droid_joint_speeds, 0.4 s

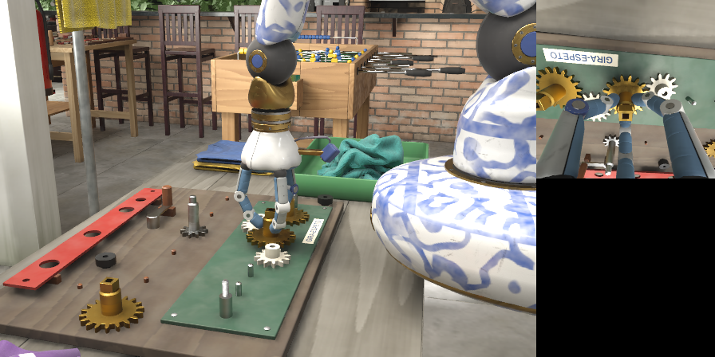R joints -3 32 -8 132 15 17 -84, 392 -27 64, 0 0 -100, 41 91 0, 20, tips 0 -18 146, 16 9 146, -16 8 146. Torso joints 569. Base. Camera 170 784 397, 26 -92 -30, -96 -27 0

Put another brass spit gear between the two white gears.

[0.03, 0.07, 0.04, -0.01, 0.01, -0.06, -0.01, 0.93, 0.000, -0.045, 0.021, 0.053, 0.031, 0.036, -0.053, 0.031, 0.034, 0.000, 0.000, 0.000, 0.000]
